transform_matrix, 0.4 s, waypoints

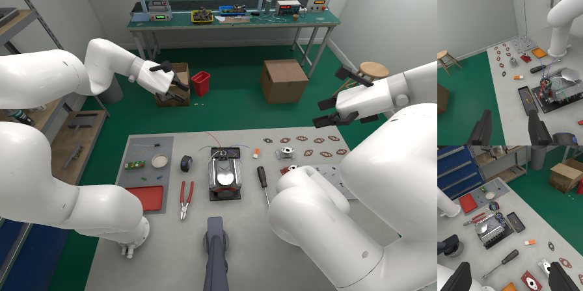R 271 -327 420, 30 65 -70, 83 -53 -14, 89. L 478 107 352, -12 -83 -55, -93 28 -22, 46. Camera -88 -4 797, 57 -3 -82, -6 -100 0
right matrix: 0.466 0.833 0.299 0.271 0.536 -0.535 0.653 -0.327 0.704 -0.144 -0.696 0.420; gripper: 0.089
left matrix: -0.335 -0.935 -0.119 0.478 -0.486 0.279 -0.828 0.107 0.807 -0.219 -0.548 0.352; gripper: 0.046

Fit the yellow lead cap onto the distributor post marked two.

right matrix: 0.466 0.833 0.299 0.271 0.536 -0.535 0.653 -0.327 0.704 -0.144 -0.695 0.420
left matrix: -0.164 -0.986 -0.003 0.472 -0.560 0.095 -0.823 -0.009 0.812 -0.134 -0.568 0.254; gripper: 0.020
